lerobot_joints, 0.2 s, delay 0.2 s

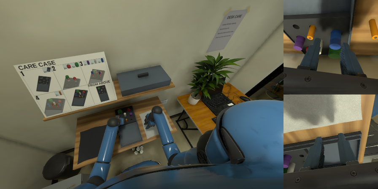R joints 4 -4 103 18 -99 -90, 414 -172 83, 1 31 -95, -100 3 0, 30. L joints -23 3 93 -3 -66 6, 531 32 89, 47 -15 -87, 30 95 0, 41. Torso joints 803. Base. Camera 103 -25 905, 61 -20 -77, -32 -95 0
{"right_j1.pos": 4.4, "right_j2.pos": -3.8, "right_j3.pos": 102.7, "right_j4.pos": 18.3, "right_j5.pos": -99.2, "right_j6.pos": -89.5, "right_grip.pos": 32, "left_j1.pos": -23.4, "left_j2.pos": 3.1, "left_j3.pos": 92.8, "left_j4.pos": -2.9, "left_j5.pos": -66.2, "left_j6.pos": 6.3, "left_grip.pos": 43, "t1.pos": 803.5, "forward.pos": 0.0, "left.pos": 0.0, "turn_left.pos": 0.0}

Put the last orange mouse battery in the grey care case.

{"right_j1.pos": 4.4, "right_j2.pos": -3.8, "right_j3.pos": 102.6, "right_j4.pos": 18.3, "right_j5.pos": -99.2, "right_j6.pos": -89.5, "right_grip.pos": 32, "left_j1.pos": -14.5, "left_j2.pos": -3.5, "left_j3.pos": 100.1, "left_j4.pos": -1.9, "left_j5.pos": -66.8, "left_j6.pos": 3.9, "left_grip.pos": 43, "t1.pos": 803.5, "forward.pos": -0.1, "left.pos": 0.1, "turn_left.pos": 0.0}
